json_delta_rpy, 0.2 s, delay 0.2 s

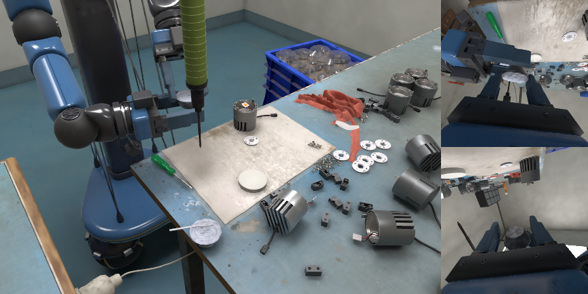R 597 -60 126, 31 95 0, -95 31 0, 62. L 592 -65 158, 64 -21 -74, 31 95 0, 52. Camera 1094 -367 490, -62 47 -63, 61 79 -1

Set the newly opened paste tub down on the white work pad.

{"right": {"position": {"x": -5.3, "y": -16.3, "z": 0.1}}, "left": {"grip": 0.47}}
